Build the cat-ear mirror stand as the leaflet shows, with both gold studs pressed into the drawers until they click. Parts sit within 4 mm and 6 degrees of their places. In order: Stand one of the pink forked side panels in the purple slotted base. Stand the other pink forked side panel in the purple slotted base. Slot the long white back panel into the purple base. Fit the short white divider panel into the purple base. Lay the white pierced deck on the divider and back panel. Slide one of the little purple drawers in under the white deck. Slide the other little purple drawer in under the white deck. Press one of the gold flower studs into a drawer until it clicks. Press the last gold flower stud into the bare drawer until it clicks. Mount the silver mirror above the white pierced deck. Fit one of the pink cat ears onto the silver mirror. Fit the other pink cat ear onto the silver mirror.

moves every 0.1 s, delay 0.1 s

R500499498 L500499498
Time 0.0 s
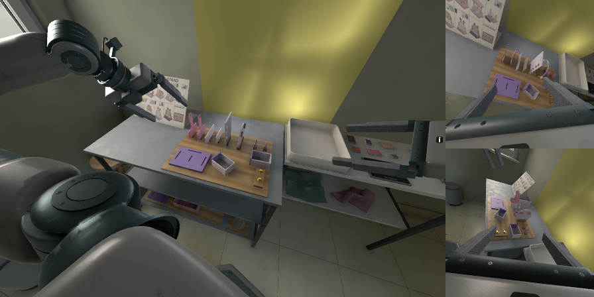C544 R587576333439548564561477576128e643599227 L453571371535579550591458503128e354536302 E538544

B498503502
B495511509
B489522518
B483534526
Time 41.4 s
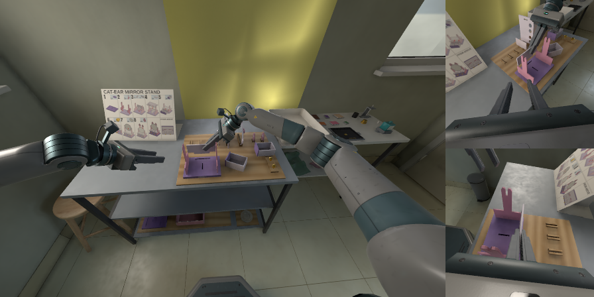C542 R478628389431572495494500600004e589586336 L437610357542568560582500443040e339562268 E497542

R501507499
R501506499
R501506499
R501506499
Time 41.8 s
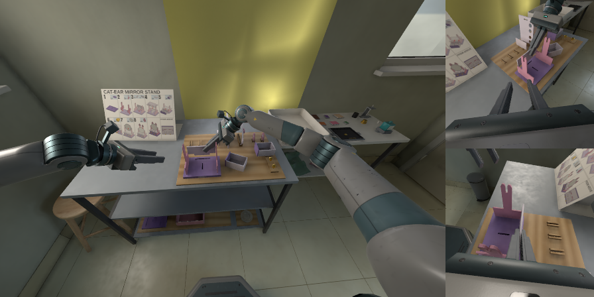C542 R478630389431572495494500600004e589587336 L437610357542568560582500443040e339562268 E497542

R501506499
R501506499
R501506499
R501507499
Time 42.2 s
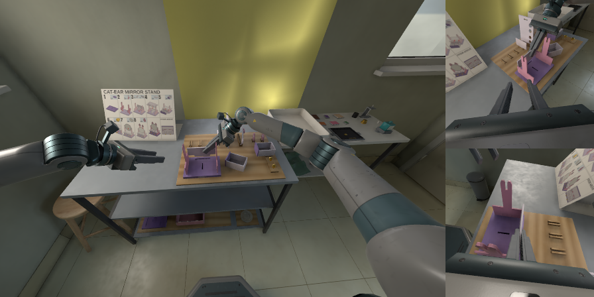C542 R478633389431572495494500600004e589589336 L437610357542568560582500443040e339562268 E497542

R501507499
R501507499
R500506499
R500506499
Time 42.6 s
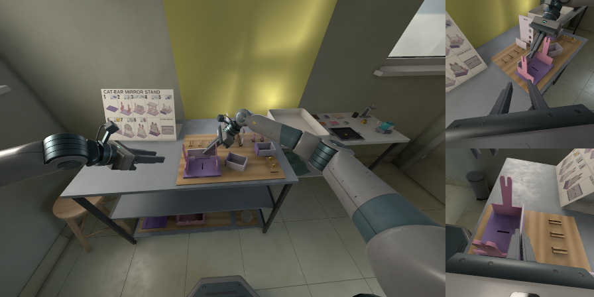C542 R478635389431572495494500600004e588590335 L437610357542568560582500443040e339562268 E497542

R500506499
R501506499
R501506499
R501506499
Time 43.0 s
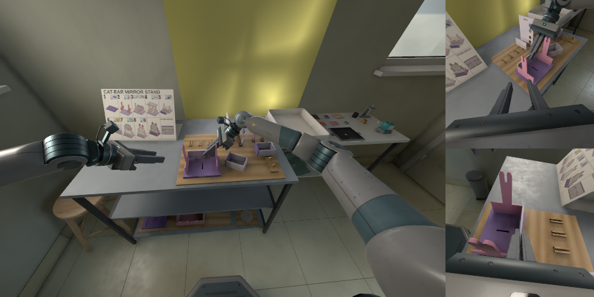C542 R478637389431572495494500600004e588591335 L437610357542568560582500443040e339562268 E497542

R501506499
R501505499
hold
R501501499
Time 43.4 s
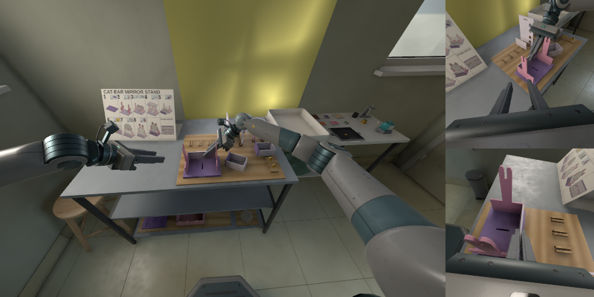C542 R478639389431572495494500600004e588592335 L437610357542568560582500443040e339562268 E497542

hold
hold
R501499499501500500520
hold
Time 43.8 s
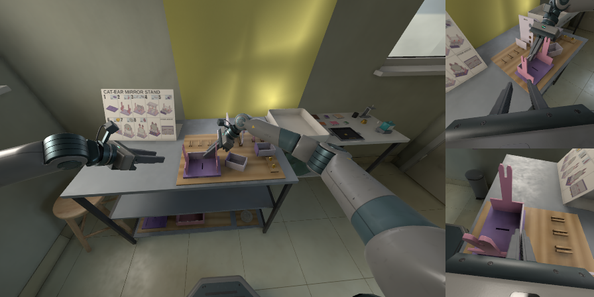C542 R478640389431572496494500600008e588592335 L437610357542568560582500443040e339562268 E497542

hold
hold
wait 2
R504486500
R507473500
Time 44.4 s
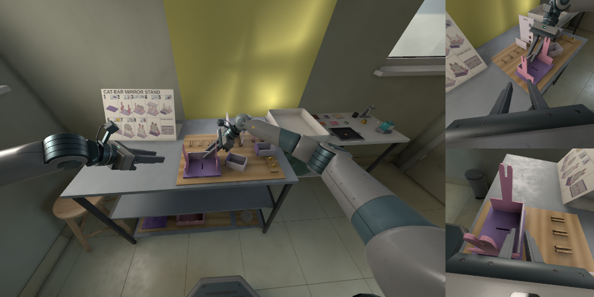C542 R478639389431572496494499600024e588592335 L437610357542568560582500443040e339562268 E497542

R512454502500502500500
R516445504500506500500
R516449513499517500500
R514462520499528500500
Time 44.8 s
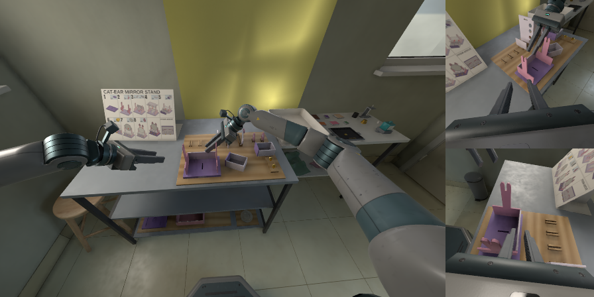C542 R482625390431573500500499600024e593584336 L437610357542568560582500443040e339562268 E497542

R511478526499536500500
R510488528499540500500
R509495529499541500500
R509497529499542500500
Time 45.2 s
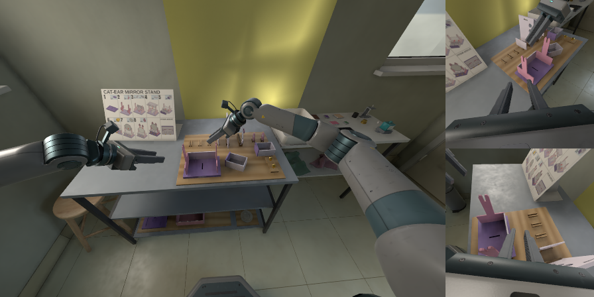C542 R485620399438574526539500592024e598579335 L437610357542568560582500443040e339562268 E497542

R510498529499542500500
R510498528499543500500
R512501528500543500500
R513504527500543500500
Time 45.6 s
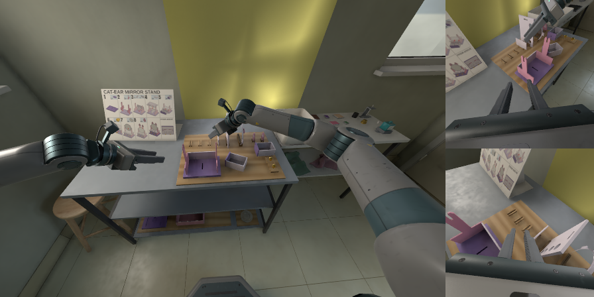C542 R488620408456575550576501565024e594578337 L437610357542568560582500443040e339562268 E497542

R515510527500543499500e461505510
R516515525500542499500
R515517521500536499500
R514516516500530499500
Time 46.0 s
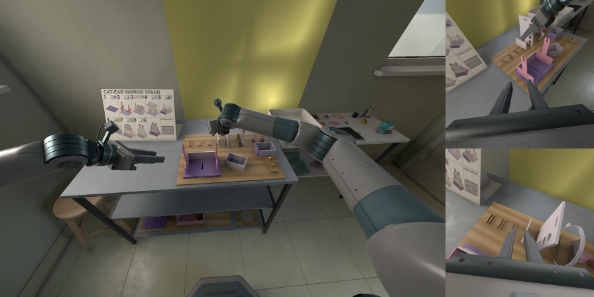C542 R492624416479575563595501531024e586580339 L437610357542568560582500443040e339562268 E497542

R511512511500521500500
R507508506500514500500
R505504503
hold
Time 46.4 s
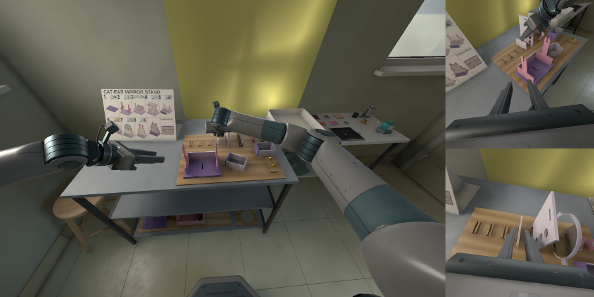C542 R495628420495575565600501508024e576582340 L437610357542568560582500443040e339562268 E497542

hold
hold
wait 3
R500510504
R499522509
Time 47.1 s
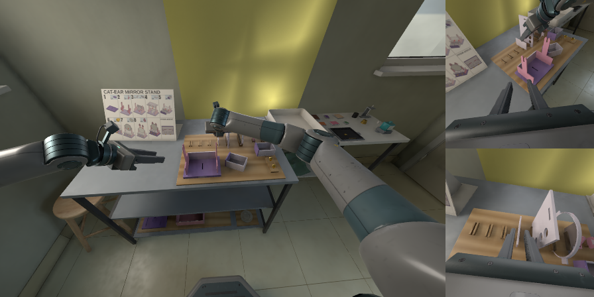C542 R495628420495575566600500507024e576583340 L437610357542568560582500443040e339562268 E497542

R499531512
R500532513
R500526510500500499500
R500518507
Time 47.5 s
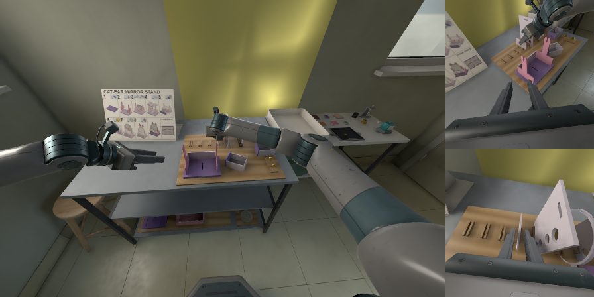C542 R495638424496576565600500507024e573587339 L437610357542568560582500443040e339562268 E497542

hold
hold
hold
hold
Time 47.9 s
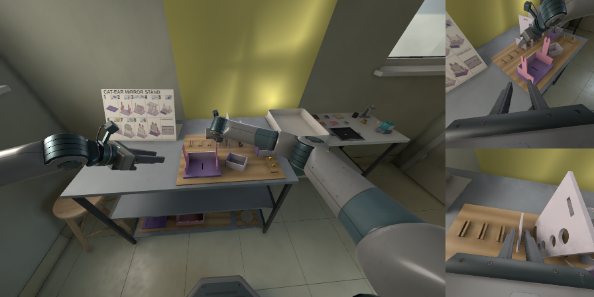C542 R495641425496576565600499507024e572588339 L437610357542568560582500443040e339562268 E497542

R501499499500501501476
hold
hold
R501499499500500500500
